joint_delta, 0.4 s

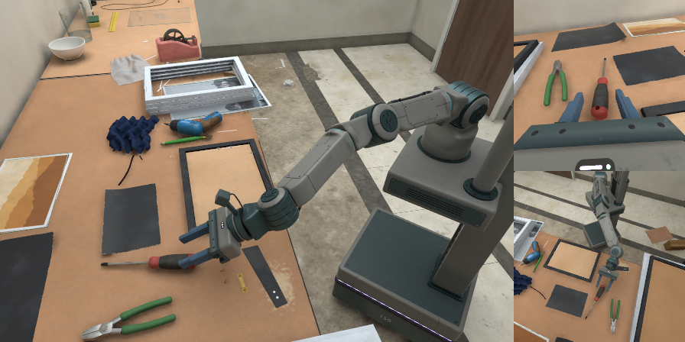R joints -62 77 45 32 75 -42 75, 424 824 54, 66 60 -46, 67 -74 -1, 56. Torso joints 435. Camera 25 1135 703, 43 -62 -66, -82 -57 0

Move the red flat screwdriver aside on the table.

R485549494444489534494501
